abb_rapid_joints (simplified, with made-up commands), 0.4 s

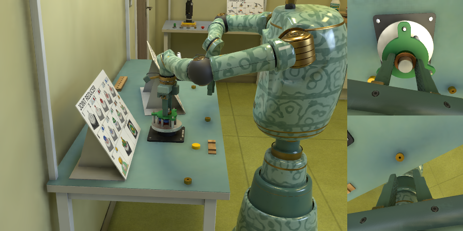R joints 89 45 -101 132 -134 99 -109, 330 -161 960, 0 -1 -100, -22 -98 1, 29. L joints 82 12 -90 77 108 -101 85, 501 26 929, 1 -1 -100, -20 -98 1, 37. Torso joints 369. Base. Camera 307 1572 1538, 10 -92 -37, -99 -11 2
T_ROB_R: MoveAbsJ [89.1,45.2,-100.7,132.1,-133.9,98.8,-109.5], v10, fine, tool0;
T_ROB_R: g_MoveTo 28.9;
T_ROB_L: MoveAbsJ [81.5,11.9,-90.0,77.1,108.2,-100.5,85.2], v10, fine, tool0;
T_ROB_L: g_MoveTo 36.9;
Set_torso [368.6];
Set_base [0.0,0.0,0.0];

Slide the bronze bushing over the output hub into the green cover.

T_ROB_L: MoveAbsJ [81.5,11.6,-90.0,76.5,108.7,-100.8,85.0], v10, fine, tool0;
T_ROB_L: g_MoveTo 49.0;
